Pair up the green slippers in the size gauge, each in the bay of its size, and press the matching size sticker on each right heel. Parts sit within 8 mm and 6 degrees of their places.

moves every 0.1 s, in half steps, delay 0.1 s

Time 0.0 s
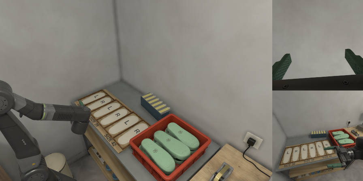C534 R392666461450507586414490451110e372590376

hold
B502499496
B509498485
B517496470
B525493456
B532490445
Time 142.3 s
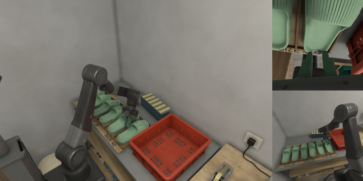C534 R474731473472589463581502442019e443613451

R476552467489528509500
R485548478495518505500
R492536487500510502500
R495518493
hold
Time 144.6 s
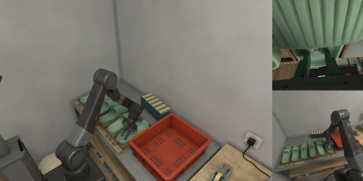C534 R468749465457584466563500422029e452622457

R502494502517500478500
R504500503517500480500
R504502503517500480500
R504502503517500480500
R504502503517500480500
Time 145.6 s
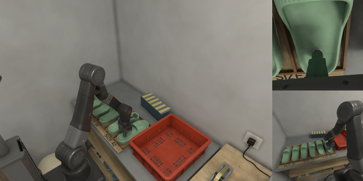C534 R470749467493600495563500422000e439608446

R500512498505500493500
R500514498
R500514500
R500510498
hold
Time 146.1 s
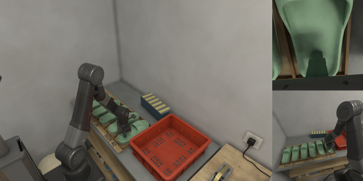C534 R470751467500600500563500422000e438608447

R498510498500500500500
hold
hold
R498484498500500500500
R497458496502500498525
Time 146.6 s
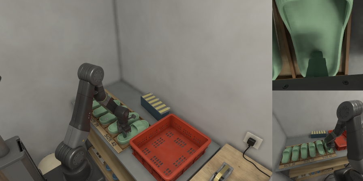C534 R470751467500600500563500422000e438608447

R487434488507500491500
R476424481512500483540
R469424476519500476540
R466430469522500473540
R466434469522500473540
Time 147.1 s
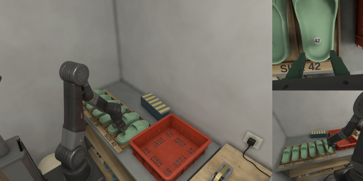C534 R465733463515598511563500422059e425597429

R467438471522500475540
R471450478519500478521
R478464485514500486500
R489482492507500493500
hold
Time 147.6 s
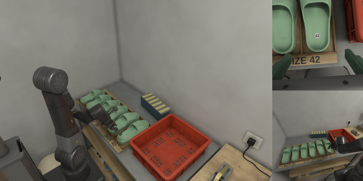C534 R457720457533591526563500422110e410590404

hold
hold
hold
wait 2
R502500502
hold
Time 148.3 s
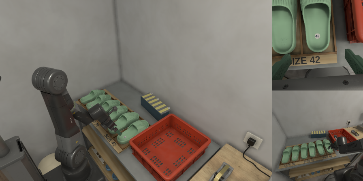C534 R458720457533591526563500422110e409590403

hold
hold
hold
hold
hold
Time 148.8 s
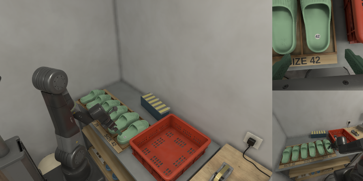C534 R458720457533591526563500422110e410590403

hold
hold
hold
hold
hold
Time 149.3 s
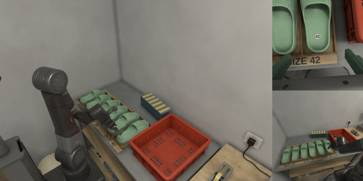C534 R458720457533591526563500422110e410590403

done
